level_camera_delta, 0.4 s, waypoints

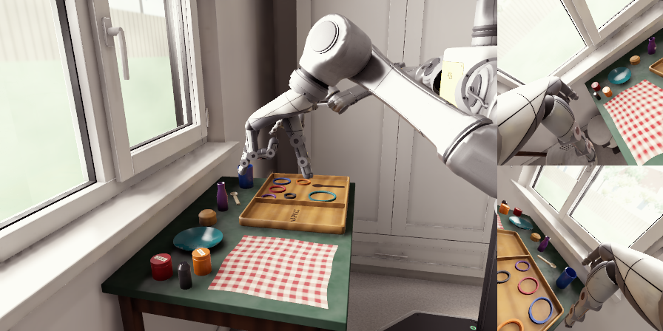R 129 299 1376, -34 94 -9, -91 -35 -23, 73, tips 9 -10 133, 17 111 135, 6 47 84, -11 44 72. L 35 197 627, 0 100 0, 96 0 -27, 73, tips 9 10 133, 17 -111 135, 7 -47 81, -11 -44 71. Base. Camera 1242, -1 29 96, 100 5 0

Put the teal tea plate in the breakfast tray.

R485507474497505497493t500501500i500498500m500500496r500499499 L482519522505502498493t500499500i500502500m500500499r501500500 B500500500
